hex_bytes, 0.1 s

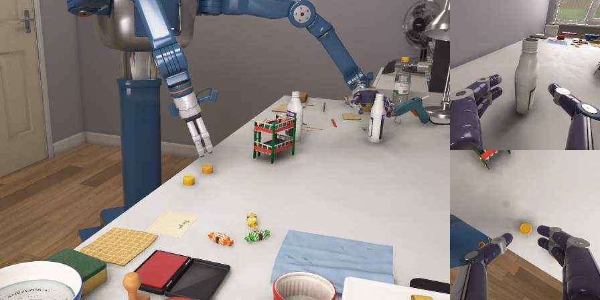R -52 371 1199, 33 94 8, 24 0 -97, 40, tips 0 -29 146, 12 28 147, -12 29 147. L 503 351 1563, 5 29 -96, -100 0 -5, 77, tips 0 48 145, 12 -46 147, -12 -46 147. Camera 444, 1 30 95, 100 -2 0

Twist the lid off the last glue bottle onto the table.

8337F070C800800800AEF8008008008008008008008008008B781570A74E80783763E800800800800800800800800800
